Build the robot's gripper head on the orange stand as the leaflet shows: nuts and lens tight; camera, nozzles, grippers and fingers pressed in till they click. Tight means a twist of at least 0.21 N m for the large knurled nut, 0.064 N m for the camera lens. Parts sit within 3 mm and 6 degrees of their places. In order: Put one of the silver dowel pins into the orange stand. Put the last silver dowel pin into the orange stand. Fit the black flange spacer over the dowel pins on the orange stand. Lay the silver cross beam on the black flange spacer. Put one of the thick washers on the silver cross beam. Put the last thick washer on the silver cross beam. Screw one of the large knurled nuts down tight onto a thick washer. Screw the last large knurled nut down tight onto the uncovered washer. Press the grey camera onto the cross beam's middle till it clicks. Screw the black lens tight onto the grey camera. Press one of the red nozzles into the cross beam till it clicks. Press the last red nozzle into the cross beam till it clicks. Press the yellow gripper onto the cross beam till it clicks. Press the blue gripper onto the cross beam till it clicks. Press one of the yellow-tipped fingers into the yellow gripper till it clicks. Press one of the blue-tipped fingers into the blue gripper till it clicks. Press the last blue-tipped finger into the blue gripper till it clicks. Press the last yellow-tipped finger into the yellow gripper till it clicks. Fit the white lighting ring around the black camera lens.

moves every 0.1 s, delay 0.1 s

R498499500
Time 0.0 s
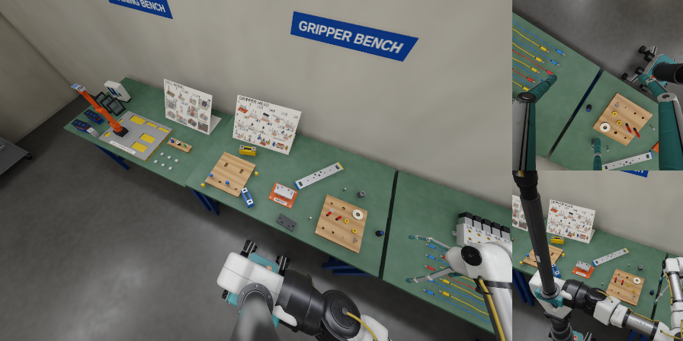C562 R658702260500600500409500541175t500404700i583548700m417548700e626640175

R498501500
R498506500e498499499
R499513499e497502499
R498521499e496506499
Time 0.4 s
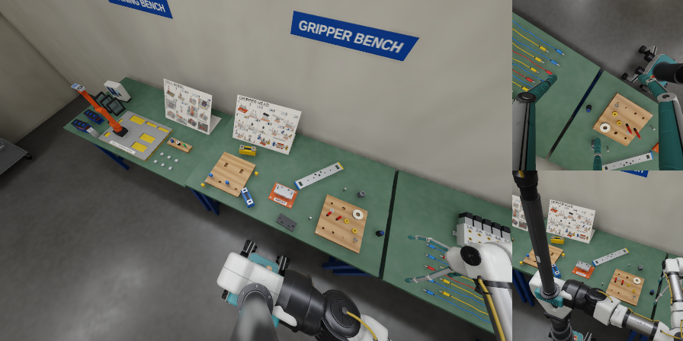C562 R658703260500600500409500541175t500404700i583548700m417548700e626639174

R499528500e496510500
R499531500e497513501
R499528500e497514501
R498524500e497515501
